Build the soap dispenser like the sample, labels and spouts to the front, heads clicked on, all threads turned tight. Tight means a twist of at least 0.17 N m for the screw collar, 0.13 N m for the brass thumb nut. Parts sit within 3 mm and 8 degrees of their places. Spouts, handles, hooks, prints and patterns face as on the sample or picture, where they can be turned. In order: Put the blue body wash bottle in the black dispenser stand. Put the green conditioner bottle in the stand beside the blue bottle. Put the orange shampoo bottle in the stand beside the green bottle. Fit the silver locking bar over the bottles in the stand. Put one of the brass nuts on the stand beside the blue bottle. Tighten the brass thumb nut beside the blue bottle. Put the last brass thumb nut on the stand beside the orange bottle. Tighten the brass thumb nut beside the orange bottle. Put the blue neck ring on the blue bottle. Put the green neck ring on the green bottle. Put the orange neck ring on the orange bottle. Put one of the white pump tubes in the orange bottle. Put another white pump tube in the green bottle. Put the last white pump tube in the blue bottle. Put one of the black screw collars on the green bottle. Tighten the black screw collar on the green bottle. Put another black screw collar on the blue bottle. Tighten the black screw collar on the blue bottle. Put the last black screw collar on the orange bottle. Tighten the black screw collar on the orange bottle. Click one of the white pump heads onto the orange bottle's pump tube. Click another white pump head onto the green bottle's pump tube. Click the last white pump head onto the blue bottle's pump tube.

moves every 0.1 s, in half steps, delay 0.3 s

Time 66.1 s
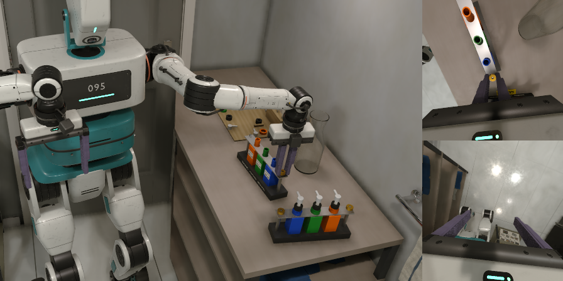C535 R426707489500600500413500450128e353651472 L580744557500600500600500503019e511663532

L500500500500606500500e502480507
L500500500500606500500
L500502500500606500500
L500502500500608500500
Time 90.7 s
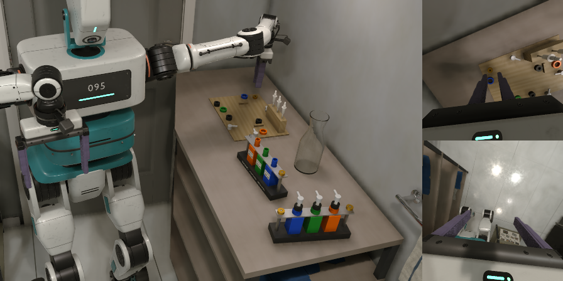C535 R426707489500600500413500450128e353651472 L572754707499600499515499401030e548674637

hold
hold
hold
hold
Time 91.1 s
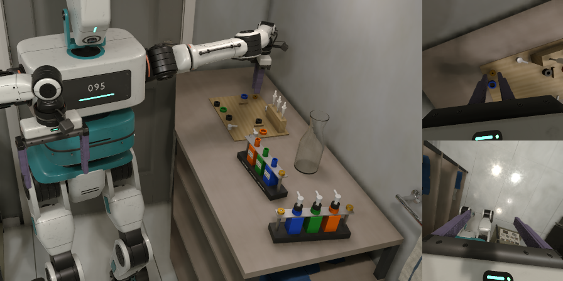C535 R426707489500600500413500450128e353651472 L572758707500600500515500401030e548675637

hold
L502508501
L502518501
L502528501500502500500
L503534499
L502528501
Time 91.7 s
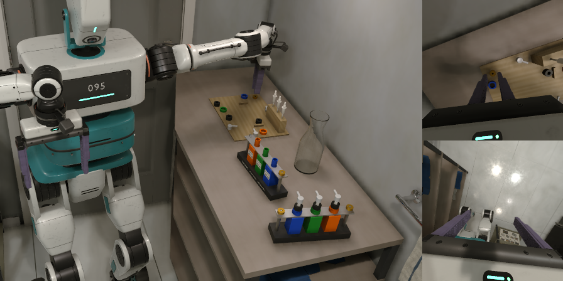C535 R426707489500600500413500450128e353651472 L572759707500600500515500401030e548675637

L500520500
L500510500
hold
hold
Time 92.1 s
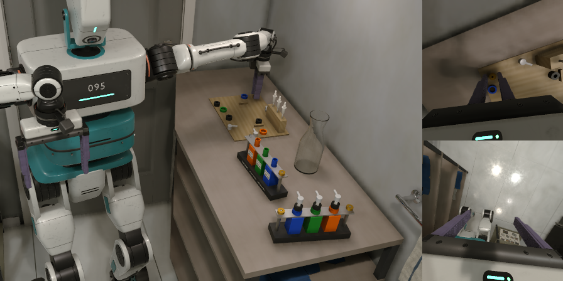C535 R426707489500600500413500450128e353651472 L572766707500600500514500401030e547677639

L500500500498500499483
hold
L500500500500500500500
hold
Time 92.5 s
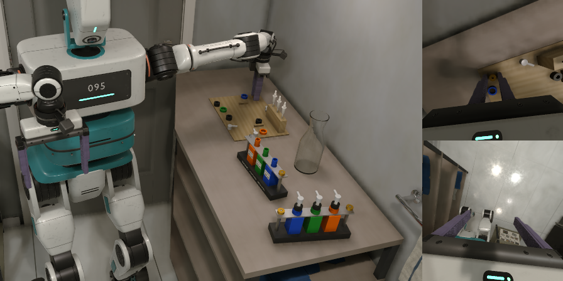C535 R426707489500600500413500450128e353651472 L572766707500600500514500401030e547678639

hold
hold
hold
L500500500500500500490
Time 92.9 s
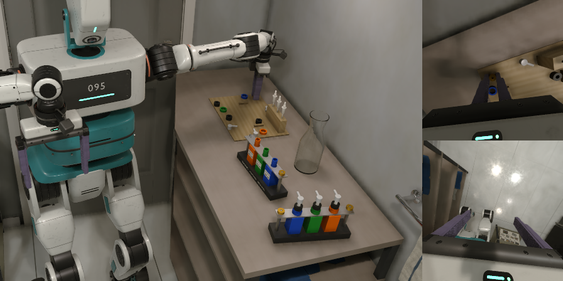C535 R426707489500600500413500450128e353651472 L572766707500600500514500401020e547678639

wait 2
L500484500500498500500
L500468494500492500500
L497456472500470500500
L491454446499446502500
L490460431499430502500
L490468425499424502500
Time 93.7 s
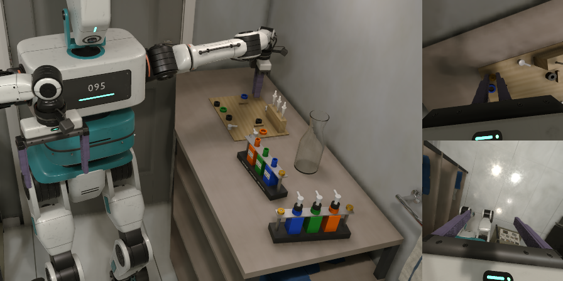C535 R426707489500600500413500450128e353651472 L572759703501600500530500405020e549673635

L488474424499422502500
L488474424499420502500
L488474422499420502500
L488474422497420501500
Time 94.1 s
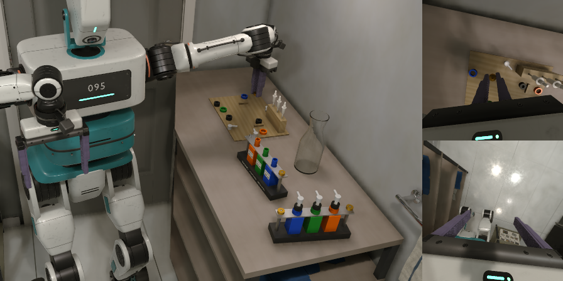C535 R426707489500600500413500450128e353651472 L570753688500600500573500432020e553661619

L490474425497420501500
L490474425499420502500
L490474425499420502500
L488476422498420499500
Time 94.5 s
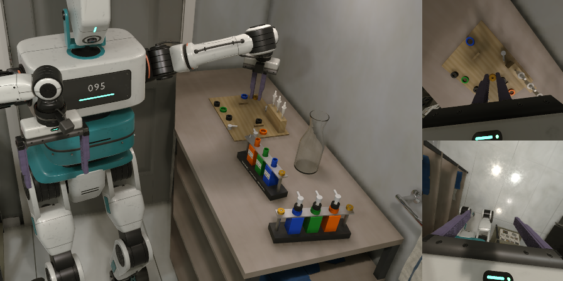C535 R426707489500600500413500450128e353651472 L567747671500600500599500487020e553655601

L488476422498420499500
L490474425499420502500
L490474425499420502500
L490474425497420501500
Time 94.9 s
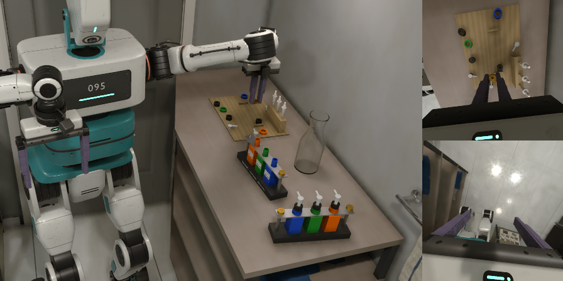C535 R426707489500600500413500450128e353651472 L565741652501600500584499554020e550653583

L490474425497418501500
L488474424499418502500
L488474424500420500500
L490474425498420499500
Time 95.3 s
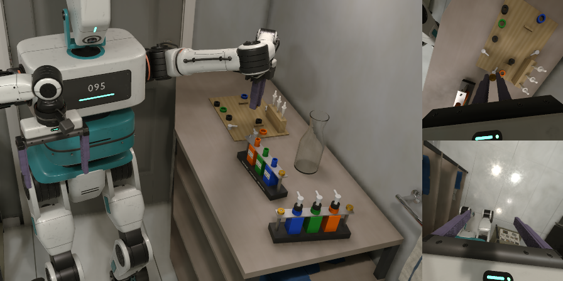C535 R426707489500600500413500450128e353651472 L562735635500600500537500593020e543654565

L490474425497420501500
L490476425497420501500
L490486425498420499500
L490498431500428500500
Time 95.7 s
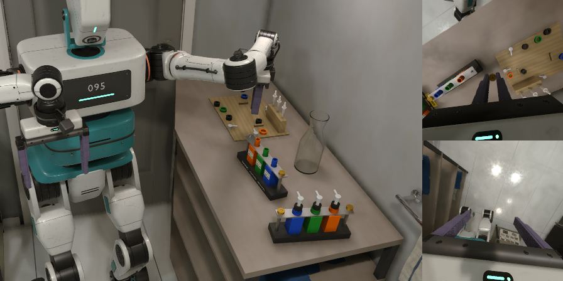C535 R426707489500600500413500450128e353651472 L560729618500600501477499597020e533659549

L494518456499454502500
L498532482497480501500
L501530498
L501520503
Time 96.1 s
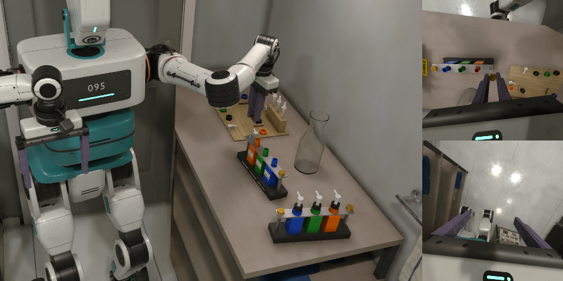C535 R426708489500600500413500450128e353651472 L558729606500600501439499579020e523665539

hold
L500502500
hold
hold
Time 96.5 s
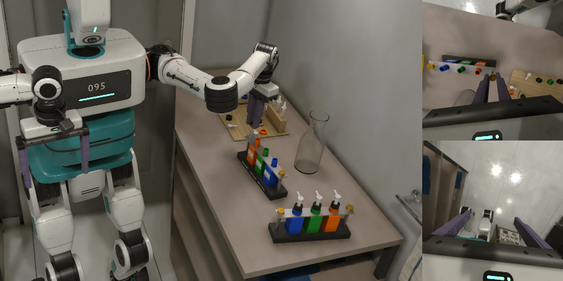C535 R426707489500600500413500450128e353651472 L558734605500600500437500578020e524668539

hold
L498512499
L498526499
L500534500
L500536500
L500532500
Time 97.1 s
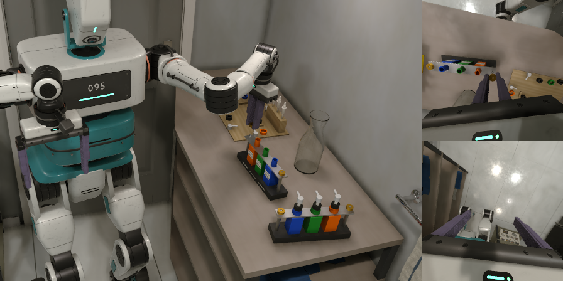C535 R426707489500600500413500450128e353651472 L558737605500600500437500578020e524669538

L500524500
L500514500
hold
hold
